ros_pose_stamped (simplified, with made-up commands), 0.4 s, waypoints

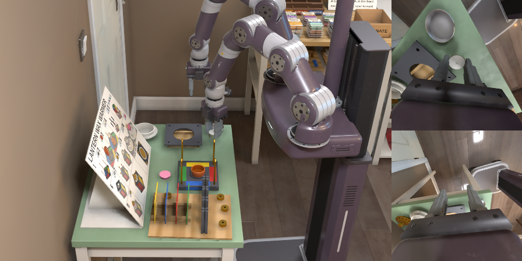R 346 -348 103, 0 0 -100, -100 9 0, 48. L 309 -147 48, 0 0 -100, -59 81 0, 37. Base. Camera 552 1551 1213, -9 -82 -56, -100 9 1
right_pose: {position: {x: 0.3456, y: -0.3481, z: 0.1032}, orientation: {x: -0.675, y: 0.738, z: 0.002, w: 0.000}}
right_gripper: {position: 0.0478}
left_pose: {position: {x: 0.3093, y: -0.1470, z: 0.0478}, orientation: {x: 0.308, y: -0.952, z: 0.000, w: 0.000}}
left_gripper: {position: 0.0367}
base: {forward: 0.0000, left: 0.0000, turn_left: 0.000}

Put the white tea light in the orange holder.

right_pose: {position: {x: 0.3457, y: -0.3478, z: 0.1033}, orientation: {x: -0.675, y: 0.738, z: 0.002, w: 0.000}}
left_pose: {position: {x: 0.3495, y: -0.0332, z: 0.1517}, orientation: {x: 0.308, y: -0.951, z: -0.002, w: 0.000}}
left_gripper: {position: 0.0318}
